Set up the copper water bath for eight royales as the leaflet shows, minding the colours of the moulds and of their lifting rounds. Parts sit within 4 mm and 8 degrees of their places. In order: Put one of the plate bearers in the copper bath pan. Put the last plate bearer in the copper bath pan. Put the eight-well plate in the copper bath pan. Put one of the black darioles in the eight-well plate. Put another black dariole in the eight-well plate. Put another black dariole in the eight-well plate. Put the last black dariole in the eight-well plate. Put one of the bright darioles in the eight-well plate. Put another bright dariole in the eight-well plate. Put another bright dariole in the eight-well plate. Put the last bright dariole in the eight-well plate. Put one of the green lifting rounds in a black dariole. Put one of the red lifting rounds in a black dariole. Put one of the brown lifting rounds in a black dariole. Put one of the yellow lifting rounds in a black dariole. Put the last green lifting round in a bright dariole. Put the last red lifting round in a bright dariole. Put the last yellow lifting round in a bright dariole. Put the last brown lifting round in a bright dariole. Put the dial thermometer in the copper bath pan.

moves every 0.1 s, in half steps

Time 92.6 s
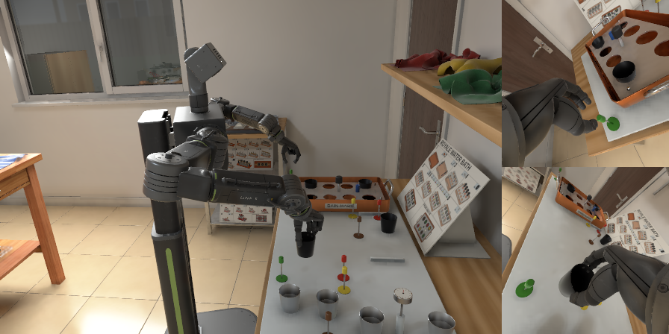C520 R531632481499600499561501579048t512508605i521568605m505568605r492535547l482535543e448568446 L536638654499600500400500496027t513480604i520440605m505441605r492466556l482467550e455582701

R540492645
R538492647
R538492647
R540490648
R541490646
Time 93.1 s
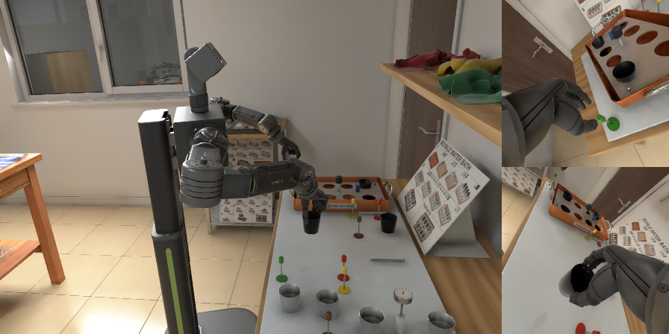C520 R539630510499600499561501579048t512508605i521568605m505568605r492535547l482535543e468572444 L536638654499600500400499496027t513480604i520440605m505441605r492466556l482467550e455582701

R541490646
R540490645
R540490645e652556554
R540490645e652550571
R540490645e648542585
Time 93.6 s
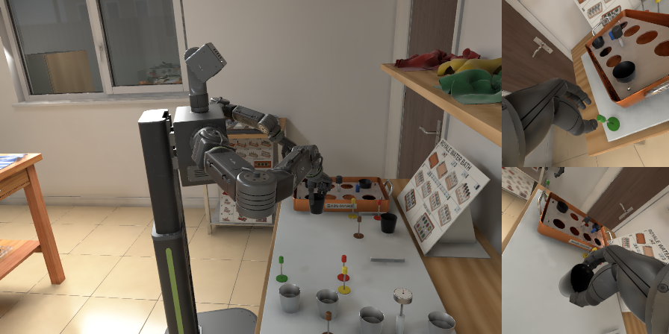C520 R548629539499600500561501579048t512508605i521568605m505568605r492535547l482535543e497584452 L536638654499600500400499496027t513480604i520440605m505441605r492466556l482467550e455582701

R538490647e642536601
R538492647
R540492645
R540492645
R538490644
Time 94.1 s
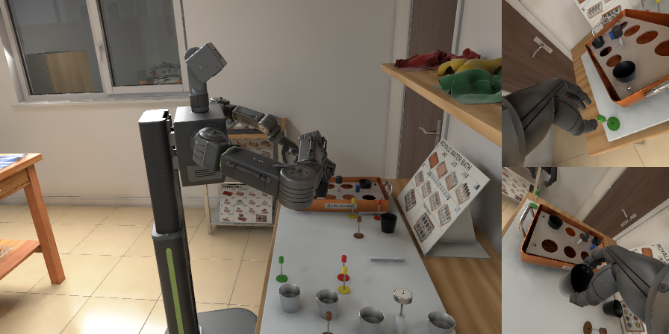C520 R556627567499600500561501579048t512508605i521568605m505568605r492535547l482535543e523590473 L536638654499600500400499496027t513480604i520440605m505441605r492466556l482467550e455582701

R538492644
R538492644e568502638
R538492644e557496640
R538490644e546490642
R539490642
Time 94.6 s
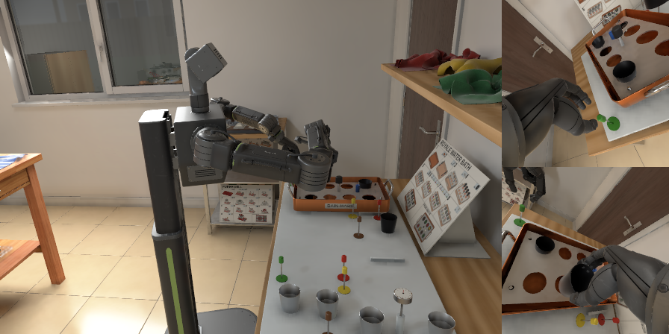C520 R564626596499600500561501579048t512508605i521568605m505568605r492535547l482535543e537591501 L536638654499600500400499496027t513480604i520440605m505441605r492466556l482467550e455582702

R539494642t502513499r499501500
R538508639
R535528630502500497500
R527558603
R518582570
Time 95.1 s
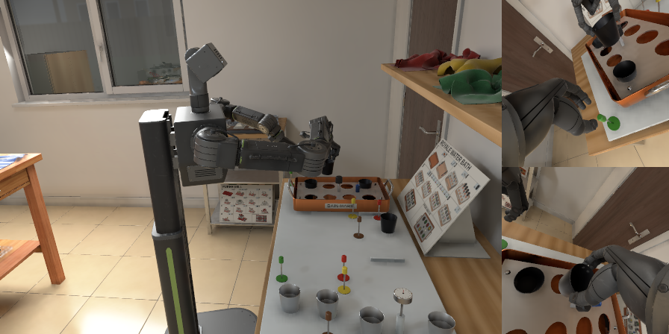C520 R572631622499600500561501579048t513508605i521568605m505568605r491536547l482535543e539592529 L536638655499600500400499496027t513480604i520440605m505441605r492466556l482467550e455582702

R510582538
R503566517
R499538504
R498520499
hold
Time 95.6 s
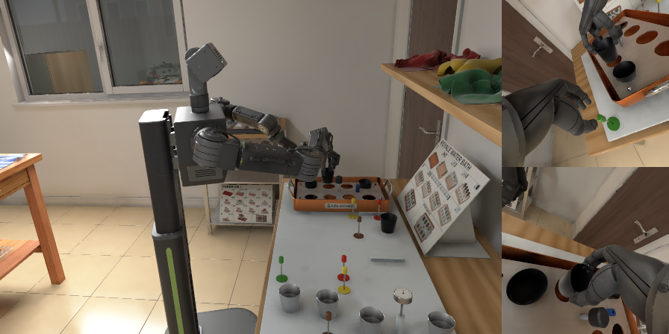C520 R573641626500600500561500579048t513508605i521568605m505568605r491536547l482535543e537597534 L536638654500600500400500496027t513480604i520440605m505441605r492466556l482467550e455582702

Rt500513499
hold
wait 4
R498496496
hold
R499496494
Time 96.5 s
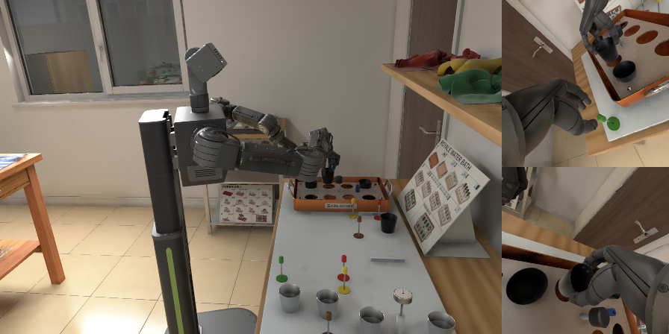C520 R573641625500600500561500579048t513508605i521568605m505568605r491536547l482535543e537598534 L536638655500600500400500496027t513480604i520440605m505441605r492466556l482467550e455582702

R498498496
hold
hold
R501508496
R503520495498502499500e498502506
R503540495
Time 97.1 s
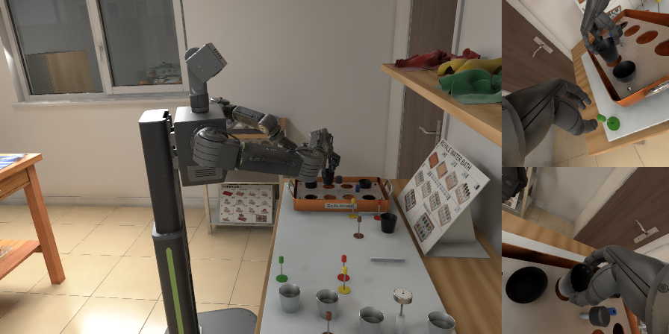C520 R573642625500600500561500579048t513508605i521568605m505568605r491536547l482535543e537598534 L536638655500600500400500496027t513480604i520440605m505441605r492466556l482467550e455582702

R503556495
R501558496
R501550496t499509499i499496500m500496499
R499534497t500503500i500499500m500498500
R499520497t500499500i500501500m500501500
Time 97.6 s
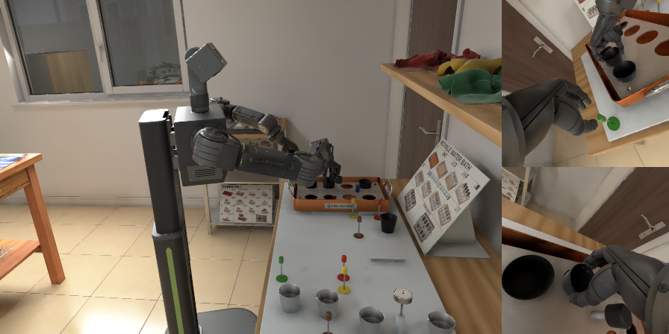C520 R574653625500600500562500578049t512508604i520569605m505569605r491536547l482535543e535602535 L536638654499600500400499496027t513480604i520440605m505441605r492466556l482467550e455582702

R497510498t501499500i500501500m500501500
Rt500498500i500502500m500502500
Rt500498500i500503500m500502500
R499496497t500495500i500506500m500507500r500499501l500500501
R499486497i500506500m500507500r500500503l501498502
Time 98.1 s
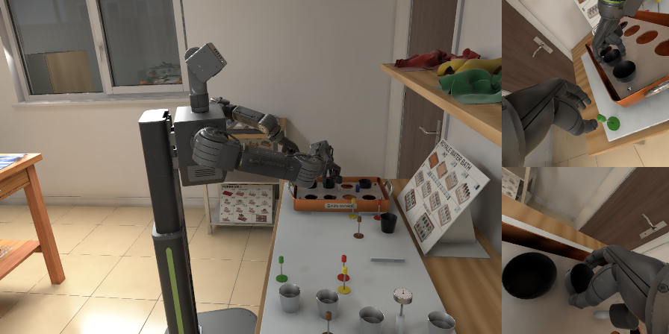C520 R574654625500600500562500578056t513504605i521573605m505573605r491536547l482535543e535603535 L536638654500600500400500496027t513480604i520440605m505441605r492466556l482467550e455582702

R499470497t500499500i500503500m500503500r500500504l500498504
R500442493t500498500i499503500m500503500r500499503l500499503
R503416485r501497504l500500502
R515406460r500498503l501500501e520452463
R527414431i500501500l501500501e520452439
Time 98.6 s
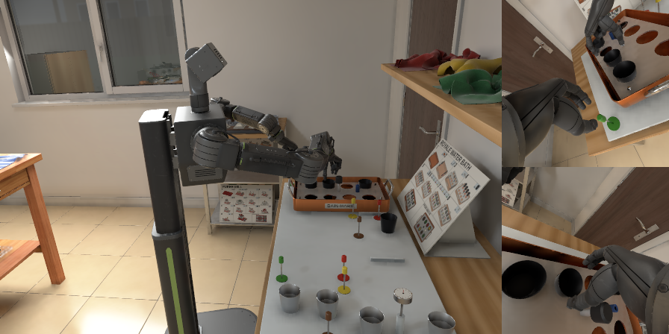C520 R575643623501600500562500578065t513500605i520578605m505578605r492533553l482533547e537598532 L536638655500600500400500496027t513480604i520440605m505441605r492466556l482467550e455582702

R540442402r500500502l500500501
R549470381l500500501
R553492372l500500501
R555504368r500501501l500500501
R555508368l500500501
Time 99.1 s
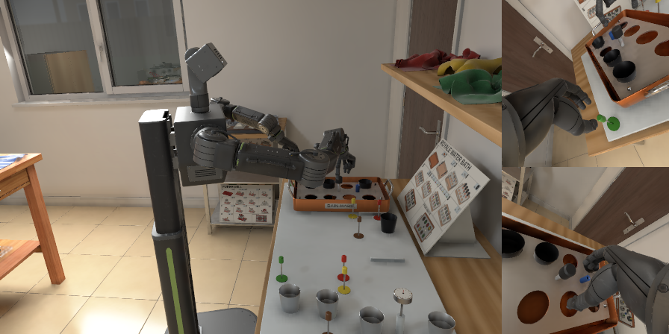C520 R584636601501600500562500578066t513500605i520579605m505579605r492533555l482533548e539595514 L536638654500600500400500496027t513480604i520440605m505441605r492466556l482467550e455582701

R555510368l500500501
R556510367
R556508367l501500501e482496427
R554510367
R554508367
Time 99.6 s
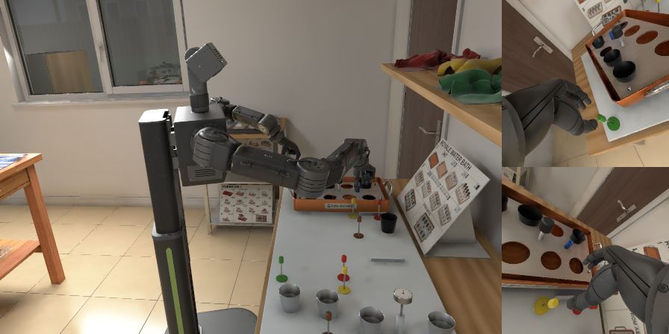C520 R596638575501600500562500579066t513500605i520579605m505579605r492534556l482533550e535595498 L536638654500600500400500496027t513480604i520440605m505441605r492466556l482467550e455582702

R554510367
R555510368
R552508376500500500500
R547510387
R534512414
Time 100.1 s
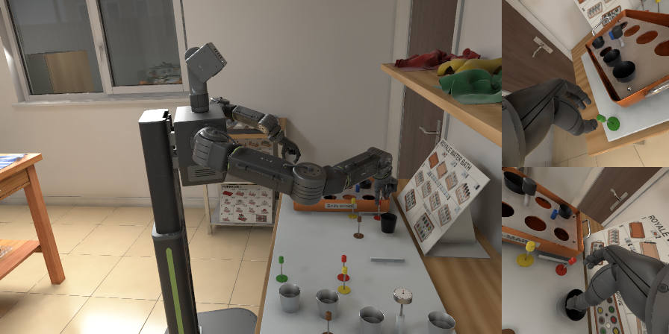C520 R607641550500600500562500579066t513500605i520579605m505579605r492534556l483533550e532596489 L536638654500600500400500496027t513480604i520440605m505441605r492466556l482467550e455582702

R521514444
R509510472
R502506487
hold
hold
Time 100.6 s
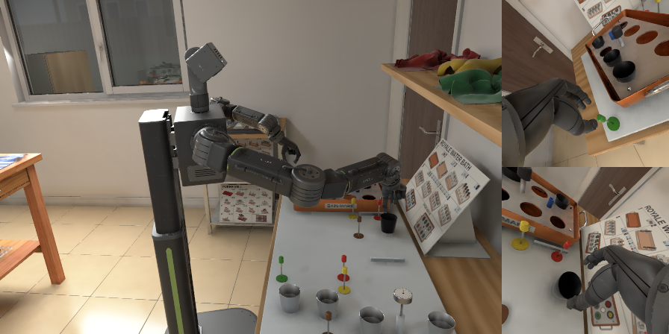C520 R610643542500600500562500579066t513500605i520579605m505579605r492534556l483533550e531597488 L536638654500600500400500496027t513480604i520440605m505441605r492466556l482467550e455582701

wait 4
R497498501
R499498502
hold
hold
R497498501
hold
hold
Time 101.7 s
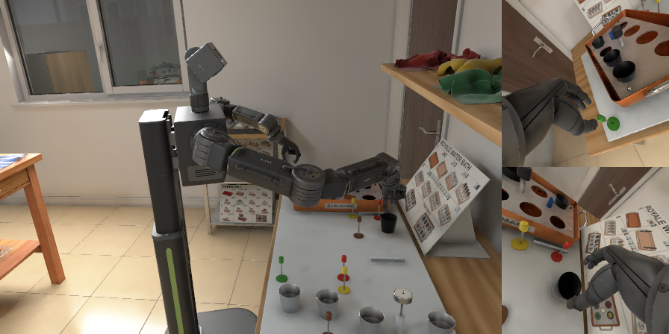C520 R610643543500600500562500579066t513500605i520579605m505579605r492534556l483533550e531597489 L536638654500600500400500496027t513480604i520440605m505441605r492466556l482467550e455582701

hold
R498510499
R498524499502500501500
R497544501
R497560501t500502500i500498500m500497500e502520516
R496558499t500505500i500496500m500495500
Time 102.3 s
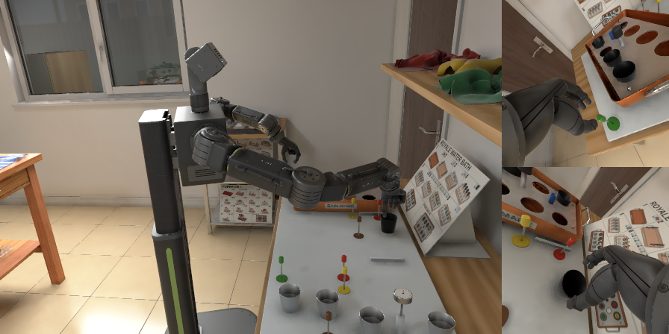C520 R610648543500600501562500579065t513500605i520578605m505578605r492534556l483533550e531599490 L536638654500600500400500496027t513480604i520440605m505441605r492466556l482467550e455582701

R497548498i500495500
R497528498500500500500t500505500i500495500m500495500
Rt500504500i500495500m500495500
Rt500504500i500495500m500495500
Rt500504500i500495500m500495500
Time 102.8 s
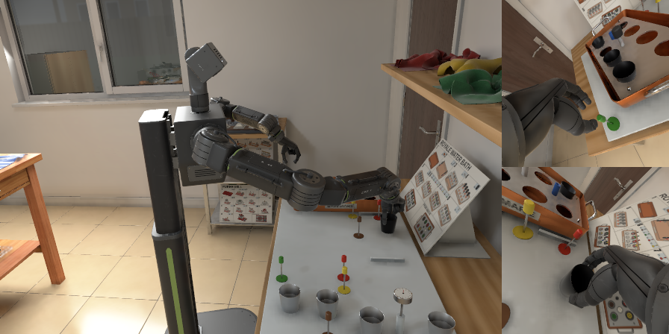C520 R610655543499600500562500579050t513507605i520570605m505570606r492534556l483533550e531601491 L536638654500600500400500496027t513480604i520440605m505441605r492466556l482467550e455582701

Rt500499500i500495500m500500499
Rt500502500i500499500m500499500
Rt500508500i500499500m500497500r500500498l500500499
Rt500513499i500497499m500494499l500500498
Rt500513499i500495500r500500497
Rt501513499i499493500m500492499l501500498
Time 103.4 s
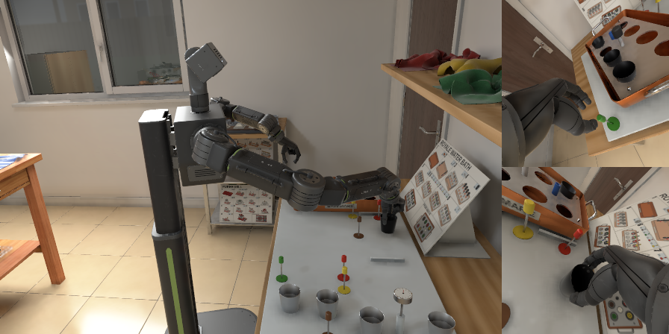C520 R610655543499600500562500579048t513509605i520569605m505569605r492534554l482533548e531601491 L536638654499600500400499496027t513480604i520440605m505441605r492466556l482467550e455582701

R498496499m500492499r500500498l501500498
R497492501r500500498
R498480499r500500498l500500498
R498466499
R498438499500504500500r500500498l500500498
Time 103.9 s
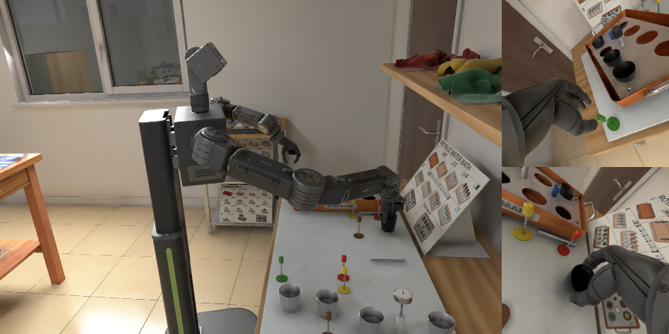C520 R610653543499600500562500579047t513508605i520568606m505569606r492534551l483533545e531600490 L536638654499600500400499496027t513480604i520440605m505441605r492466556l482467550e455582701

R497412505500508500500
R492394523500510500500
R487390547500512500500t500513499r500501498l500501499
R478414582500512500500
R475444609500514500500e524470540
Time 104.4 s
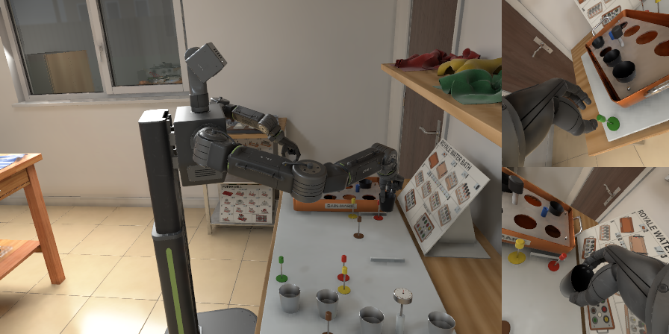C520 R609634549500600500567500574047t513508605i520568606m505569606r492535548l482534544e533593489 L536638654500600500400500496027t513480604i520440605m505441605r492466556l482467550e455582701

R470472627500514500500
R469488636500514500500i500494499r499501499l500501499
R465498638500514500500
R465502638500514500500
R465502638501514498500
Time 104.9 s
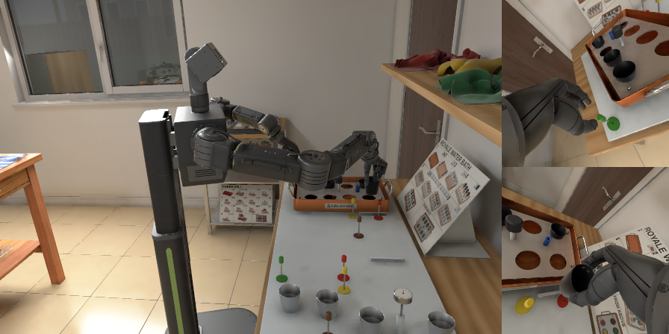C520 R603631576499600500574501567047t513508605i520568605m505569605r491535547l482535543e538590503 L536638654499600500400499496027t513480604i520440605m505441605r492466556l482467550e455582702

R466502639501514498500e517496603
R466502639501514498500e511494609
R467502637501514498500e505494617
R466502636501514498500e498494621
R466506632501514498500
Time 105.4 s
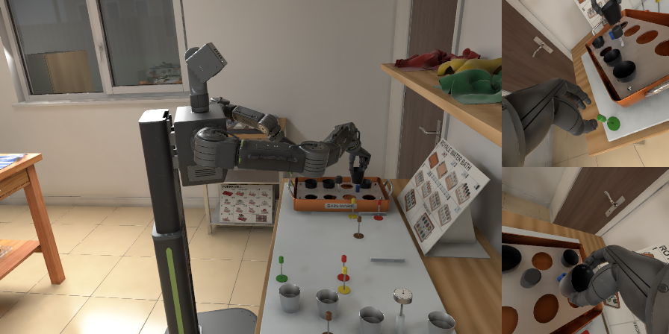C520 R597632604499600500580501560047t513508605i520568605m505569605r491535547l482535543e540589524 L536638655499600500400499496027t513480604i520440605m505441605r492466556l482467550e455582701

R469524617501512498500
R475542594501512498500
R483550561
R491546530501506498500
R496532509
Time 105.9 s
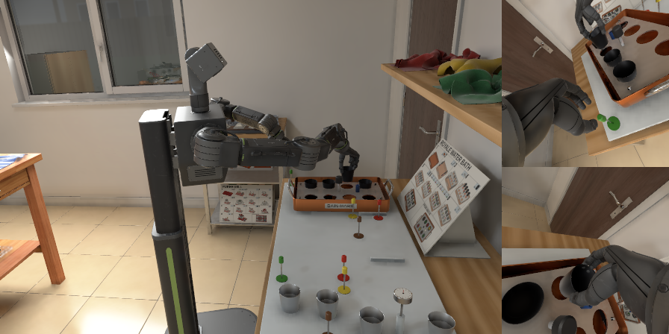C520 R592639622499600500584500554047t513508605i520568605m505569605r491535547l482535543e536592543 L536638655499600500400499496027t513480604i520440605m505441605r492466556l482467550e455582702

R498516499500502500500
hold
R497500498
hold
hold
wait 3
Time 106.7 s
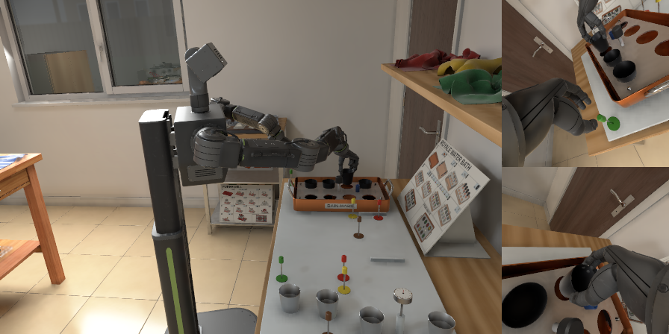C520 R592642623499600500585501553047t513508605i520568605m505569605r491535547l482535543e536593544 L536638654499600500400499496027t513480604i520440605m505441605r492466556l482467550e455582702

R498498496
Rt502513499i499494500r500501499
hold
R498498496
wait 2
R498506496501500498500
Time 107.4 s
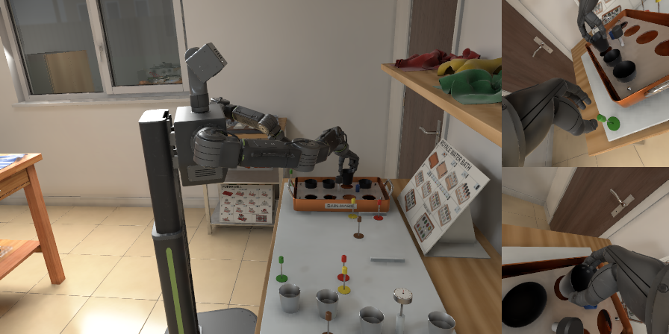C520 R592642622499600500585501553047t514508605i520568606m505569606r491536547l482535542e536593543 L536638654500600500400500496027t513480604i520440605m505441605r492466556l482467550e455582702

R498518496t499513498i499494499
R498538496
R497552498503502499500
R497554498
R497546498t500510500i500496500m500495499
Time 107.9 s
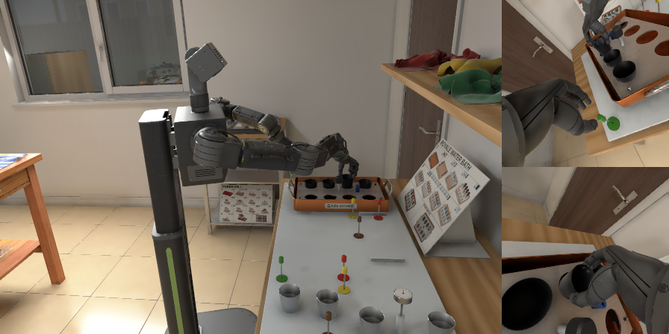C520 R592649622500600501585500553047t513508604i520568605m505569606r491536547l482535542e535597544 L536638654499600500400499496027t513480604i520440605m505441605r492466556l482467550e455582702

R498532496t500503500i500499500m500498500
R497520498t500499500i500501500m500501500
Rt500499500i500501500m500501500
Rt500498500i500502500m500502500
Rt500498500i500503500m500502500
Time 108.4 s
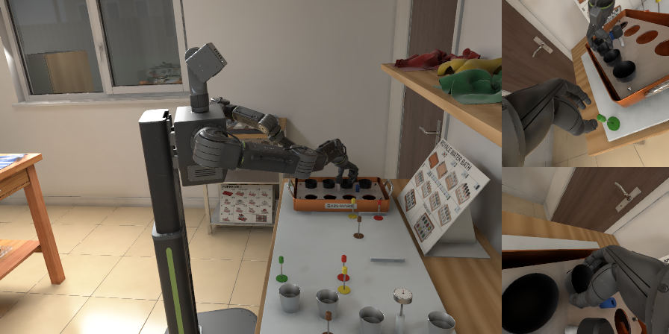C520 R592654622500600501585499552051t513506604i520570605m505571606r491536547l482535542e534600545 L536638655500600500400500496027t513480604i520440605m505441605r492466556l482467550e455582702

Rt500495500i500506500m500506500r500499501l500500501
R498486496t500495500i500507500m500507500l500499501
R499470497t500499500i500502500m500502500r500498505l500499503
R499438497498504499500t500498500i500503500m500503500r500499503l501498504e511462495
R498408496499508497500r500499506l501499505
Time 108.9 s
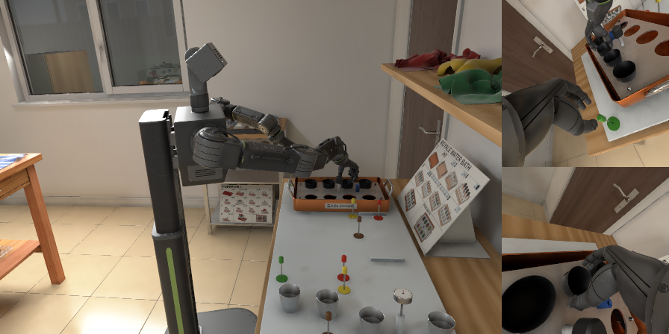C520 R593650622500600501585499552062t513502604i520576605m505576606r491534550l482534545e535598544 L536638654499600500400499496027t513480604i520440605m505441605r492466556l482467550e455582702

R497384486499512497500
R497374469501516498500i500501500r500500504l500500503
R499392434499518497500
R500420401499520497500
R500456375499520497500e518480384
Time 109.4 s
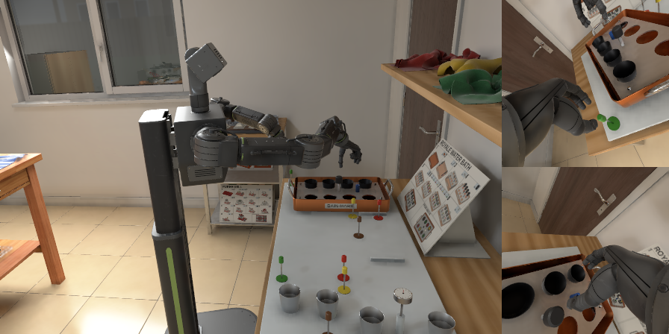C520 R593629615503600501590497543066t513500604i520578605m505578606r491534555l482533550e539588534 L536638655500600500400500496027t513480604i520440605m505441605r492466556l482467550e455582702

R502484359499520497500
R500502353499520497500
R502510351498520499500
R502512351500520500500
R502512351500520500500
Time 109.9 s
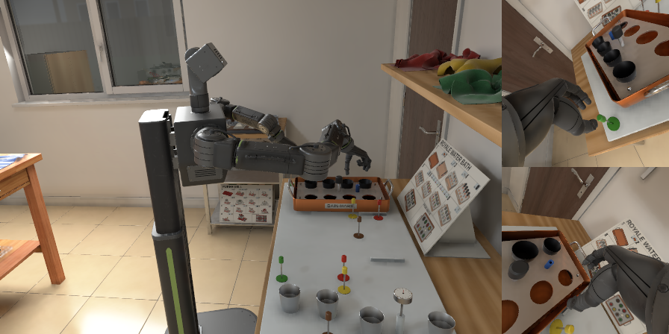C520 R593628587505600501595495530066t513500604i520578605m505578606r491534556l482533550e539588508 L536638654500600500400500496027t513480604i520440605m505441605r492466556l482467550e455582702

R500514350498520499500e469504385
R501514349499520497500e462500388
R503514350499520497500
R503514350499520497500
R502514351498520499500
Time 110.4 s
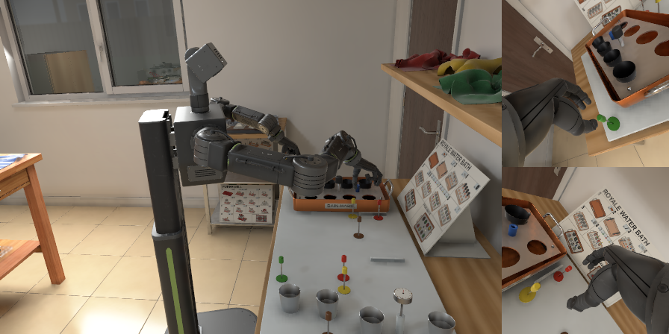C520 R594630557508600500598492516066t513500604i520578605m505578606r491534556l482533550e532589486 L536638654500600500400500496027t513480604i520440605m505441605r492466556l482467550e455582702

R500512353498520499500
R500512353499520497500e441496416
R500512353499520497500e437490419
R500512353499520497500
R502512354499520497500
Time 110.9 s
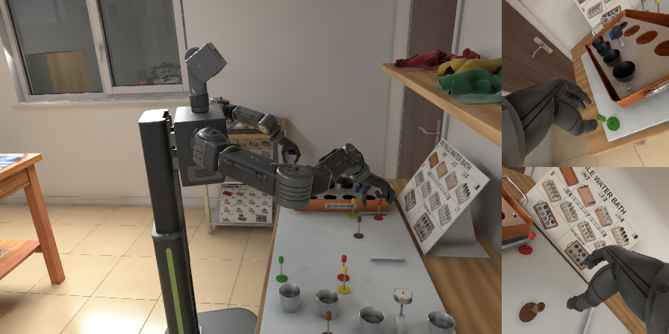C520 R595633528509600499600491503066t513500604i520578605m505578606r491534556l482533550e519588468 L536638654499600500400499496027t513480604i520440605m505441605r492466556l482467550e455582702

R502512354499520497500
R502512354499520497500
R502510354499520497500
R500510353499520497500
R502512354498520496500
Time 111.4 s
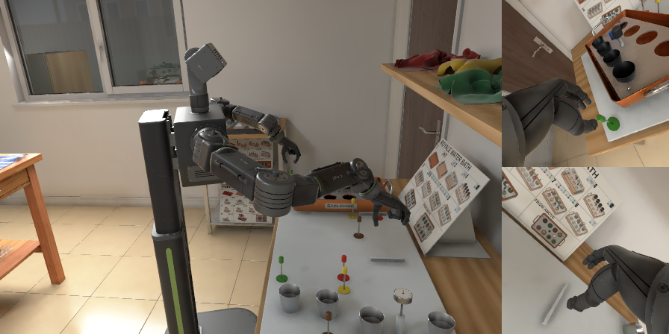C520 R596636498511599498599489489066t513500604i520578605m505578606r491534556l482533550e507587457 L536638654500600500400500496027t513480604i520440605m505441605r492466556l482467550e455582702

R502510354498522496500e452488470
R502512354498522496500e461484476
R501510356501520496500
R501510356501520496500
R499510355501520496500
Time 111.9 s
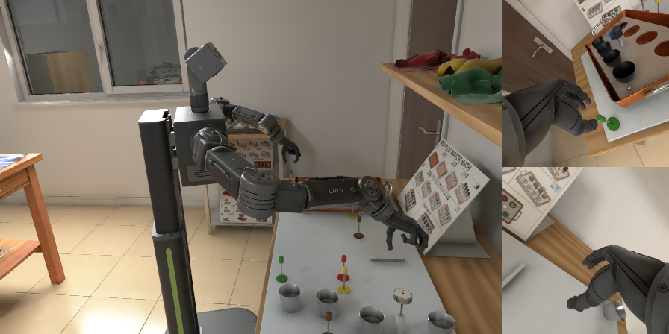C520 R597638469513599496596487475066t513500604i520578605m505578606r491534556l482533550e498584452 L536638654500600500400500496027t513480604i520440605m505441605r492466556l482467550e455582702

R500512353498520496500
R502512354498520496500
R502510354498520496500
R501510356498522496500
R501508363498520496500
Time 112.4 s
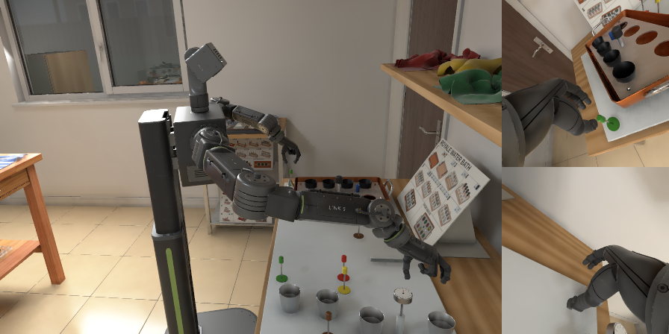C520 R597641440514599494591485462066t513500604i520578605m505578606r491534556l482533550e496585451 L536638654500600500400500496027t513480604i520440605m505441605r492466556l482467550e455582702

R499508376498518496500
R500508403499514497500
R499506434499510497500
R500504464
R498500484498504499500
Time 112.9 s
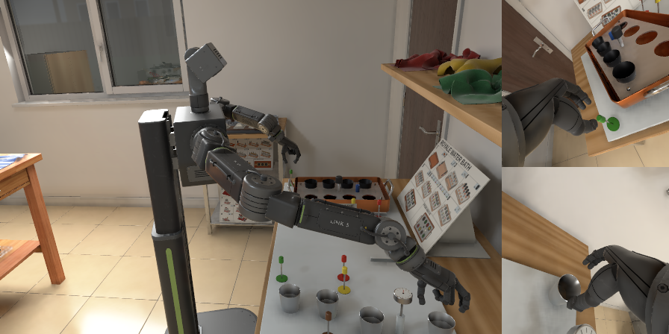C520 R598643421515599493587483454066t513500604i520578605m505578606r491534556l482533550e500587453 L536638654500600500400500496027t513480604i520440605m505441605r492466556l482467550e455582702

hold
hold
R499498502
hold
hold
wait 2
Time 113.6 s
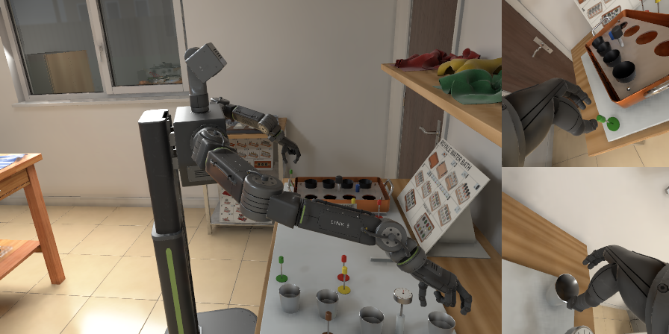C520 R598643420515599492587483453066t513500604i520578605m505578606r491534556l482533550e500587453 L536638654499600500400499496027t513480604i520440605m505441605r492466556l482467550e455582702

hold
R498498506
hold
hold
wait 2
R497508501
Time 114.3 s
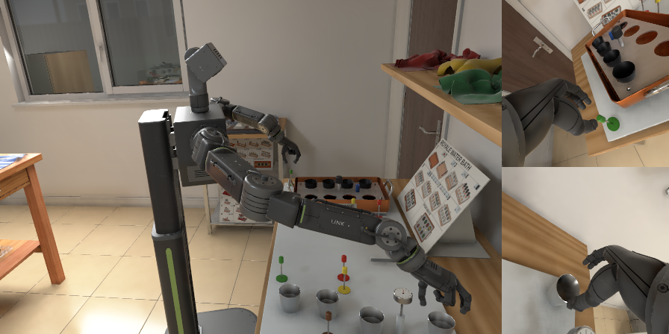C520 R598643421515599492587483453066t513500604i520578605m505578606r491534556l482533550e500587453 L536638654499600500400499496027t513480604i520440605m505441605r492466556l482467550e455582702

R499522502
R499544502
R499558502t500504500i500498500m500498499
R499556502t500506500i500496500m500496499
R497546501t500506500i500495500m500495500
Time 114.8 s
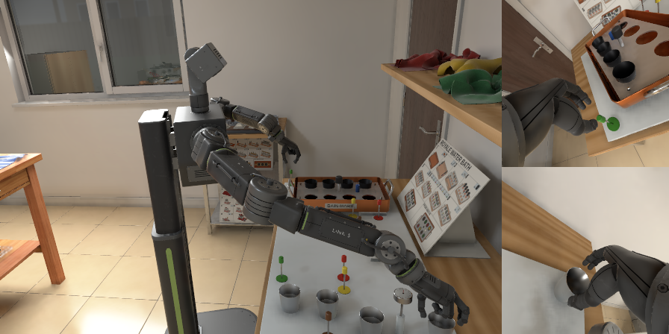C520 R598652421515599492587483453059t513504604i520576605m505576605r491534556l482533550e502590455 L536638654499600500400499496027t513480604i520440605m505441605r492466556l482467550e455582702

Rt500506500i500495500m500495500
R496512502t500505500i500495500m500495500
R498502503499500497500t500505500i500495500m500495500
Rt499500500i499500500m500499500
Rt500505500i500499500m500499500r500500499
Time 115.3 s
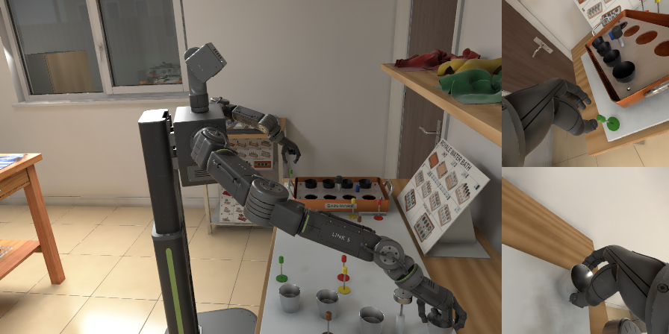C520 R598655421516598492587482453051t512508604i520572605m505571605r491534555l482533550e503592456 L536638654500600500400500496027t513480604i520440605m505441605r492466556l482467550e455582702

Rt501510500i500497500m500497500r500500497l500500498
Rt501513499i500494500m500495499l501500498
Rm500494499
Rt501512499i499493500m500493499r500500498l501501498
Rr500500498
R497496501r500500498l500500498
R497492501r500500498l500500498
